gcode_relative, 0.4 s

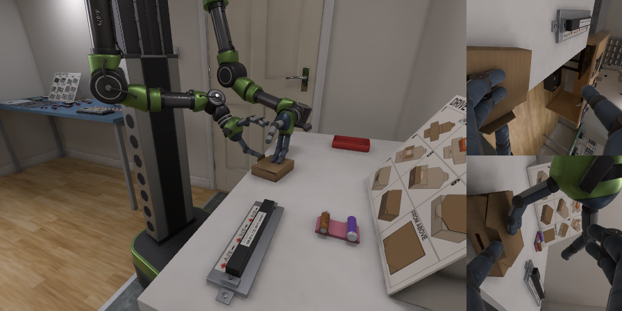R 434 34 104, 99 -2 -16, 16 -1 99, 100, tips 0 -59 146, 12 58 147, -12 58 147. L 498 9 89, 7 -81 -58, 3 -58 82, 90, tips 0 54 146, 12 -53 147, -12 -53 147. Base. Camera 828 -598 355, -58 72 -38, 78 62 -2

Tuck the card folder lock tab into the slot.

T1 G91 G1 X0.1 Y0.4 Z-1.2 A0.0 B0.0 C0.0 S101.6
T2 G91 G1 X0.0 Y0.0 Z0.0 A0.0 B0.0 C0.0 S121.4
T2 M100 (index) 0.0 0.9 -0.2
